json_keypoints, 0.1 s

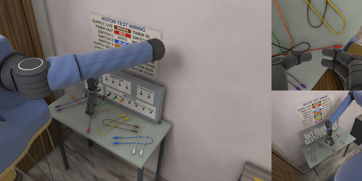R 528 -148 102, -3 8 -100, -96 -27 1, 22, tips 0 -23 158, 15 21 160, -15 22 160. Camera -417 -861 1178, 73 30 -61, 41 -91 3
{"arm": {"points": [531.8, -158.0, 221.9, 548.5, -142.2, 102.3, 507.6, -153.5, 102.6], "thumb": [0.0, -23.1, 158.5], "index": [15.2, 21.4, 159.9], "middle": [-15.2, 22.2, 159.9]}}

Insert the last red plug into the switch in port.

{"arm": {"points": [519.1, -159.9, 217.1, 530.3, -139.0, 97.5, 495.0, -162.6, 97.7], "thumb": [0.0, -23.7, 158.7], "index": [15.2, 21.8, 159.7], "middle": [-15.2, 22.3, 160.1]}}
